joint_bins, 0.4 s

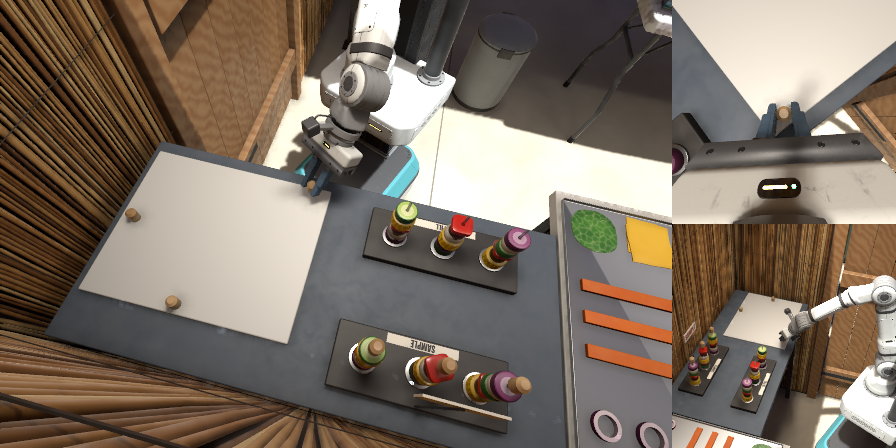R joints -27 11 121 -43 29 -107, 545 168 46, 52 -10 -85, -19 -98 0, 20. Torso joints 348. Camera 857 415 665, -39 -22 -89, -60 80 6

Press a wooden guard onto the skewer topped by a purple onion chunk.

105 116 114 151 151 105 0 128
